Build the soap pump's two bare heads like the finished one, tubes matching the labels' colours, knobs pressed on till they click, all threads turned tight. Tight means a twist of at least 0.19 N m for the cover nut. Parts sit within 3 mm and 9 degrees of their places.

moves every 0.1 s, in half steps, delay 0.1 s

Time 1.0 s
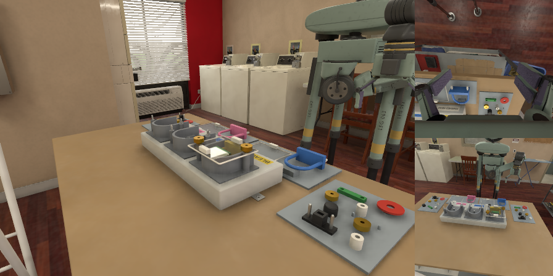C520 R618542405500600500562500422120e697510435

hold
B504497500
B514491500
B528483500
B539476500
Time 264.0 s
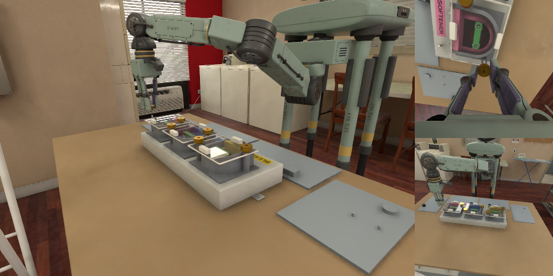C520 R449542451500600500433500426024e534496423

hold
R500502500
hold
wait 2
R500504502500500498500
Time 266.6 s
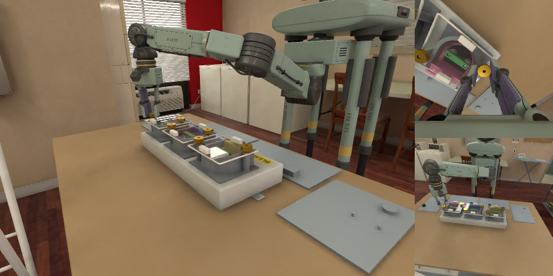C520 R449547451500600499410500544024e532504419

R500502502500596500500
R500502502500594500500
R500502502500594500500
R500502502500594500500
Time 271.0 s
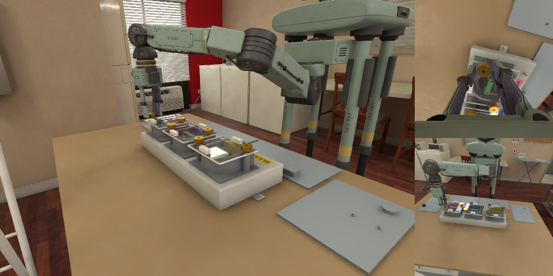C520 R449547451500600500541500591033e533501420

R500500500500392500500
R500500500500390500500e501494502
R500498500500390500500e500498502
R500500500500392500500e499508498
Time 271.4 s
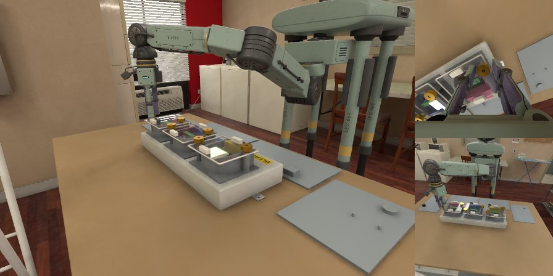C520 R449547451500600500470500595033e533500421

R500500500500392500500
R500500500500390500500e498502500
R500498500500390500500e499506498
R500500500500392500500
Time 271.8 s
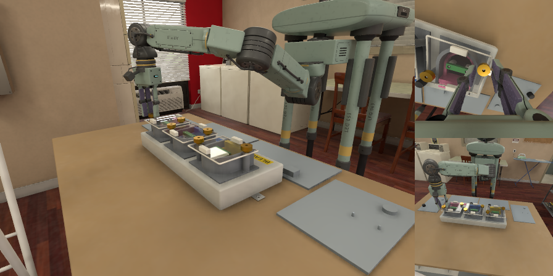C520 R449547451500600500410500543033e533501421

R500500500500392500500e500498502
R500498500500392500500e498504500
R500500500500392500500
R500500500500394500500
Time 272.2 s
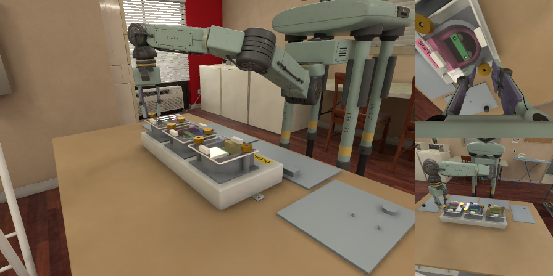C520 R449547451500600500407500463033e533500421

R500498500500414500500
R500500500500442500484
R500500500500490500500
R500500500500536500500
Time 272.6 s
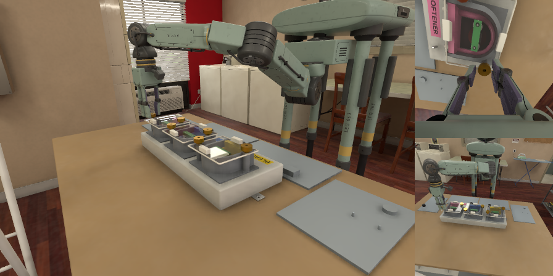C520 R449547451500600500426500432027e534497422

R500500500500576500500
R500502500500600500500
R500502500500608500500
R500502500500612500500
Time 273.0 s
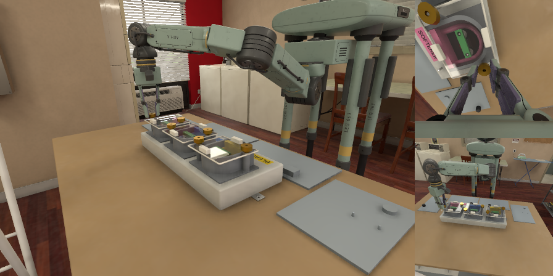C520 R449547451500600500401500489025e533501421

R500502500500610500490
R498502500500612500500
R498502500500612500500
R498502501500610500500e491524496
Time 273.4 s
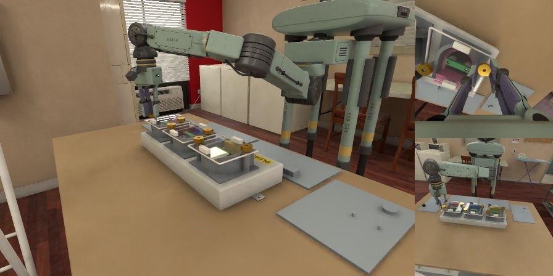C520 R449547451500600500432500573024e532505419

R498502501500610500500
R498502501500612500500
R498502501500608500500
R500502502500610500500
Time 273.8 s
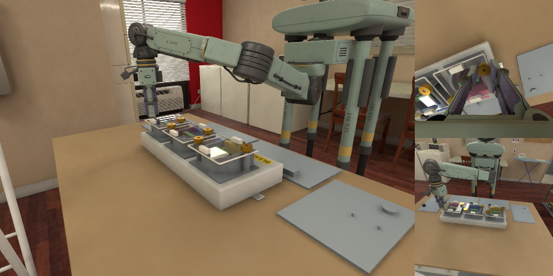C520 R449547451500600500499500600024e531509418

R500502502500610500500
R499502504500610500500
R499502504500610500500e498502501
R499502504500612500500e502496500
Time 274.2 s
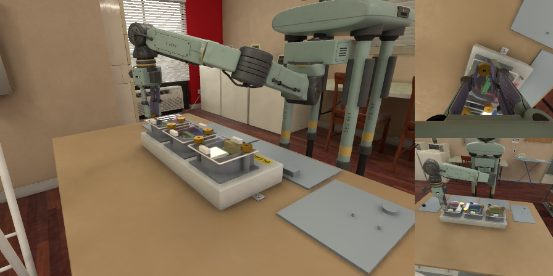C520 R449547451500600500572500569024e530511418

R499502504500612500500
R501502502500612500500
R501502502500612500500
R501502502500612500500e502492500
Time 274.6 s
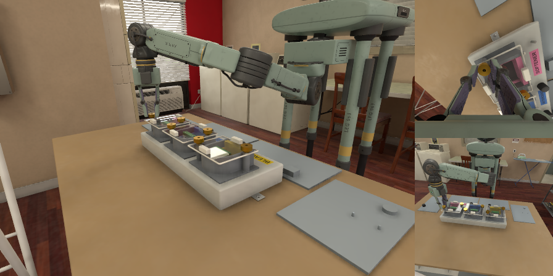C520 R449547451500600500600500493024e529512418

R501502502500612500500
R501502502500610500500
R501502502500610500500
R501502502500610500500e500494502
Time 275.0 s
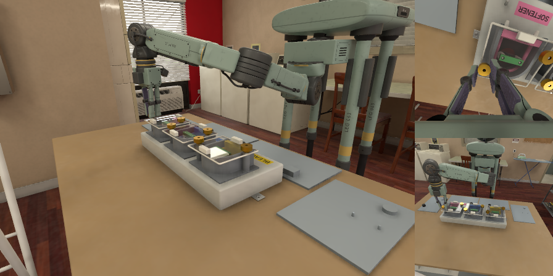C520 R449547451500600500561500421024e529512418

R502502500500610498500e505484503
R502502500500606498500
R502502500500586500500
R502502500500562500500
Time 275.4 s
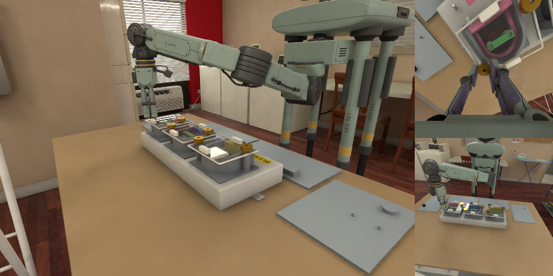C520 R449547451500600500490500401024e530511418

R502502500500534500500
hold
hold
R502502500500476498510
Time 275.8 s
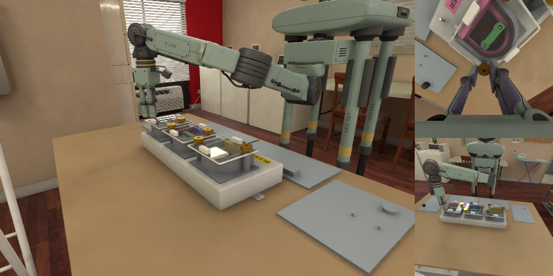C520 R449547451500600500477500403024e529512418

R500502500500450498509
R500502500500422500500
R500500500500400500500
R500498500500390500500
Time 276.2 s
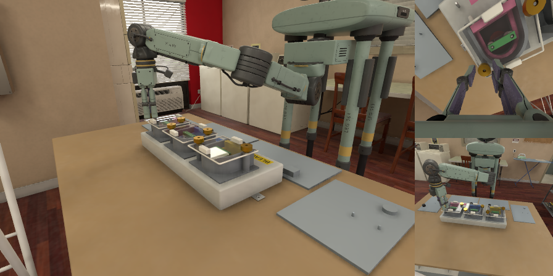C520 R449548451500600501529501404035e530510418

R500500498500390500500
R500500500500388500500
R500500500500390500500
R500500500500390500500
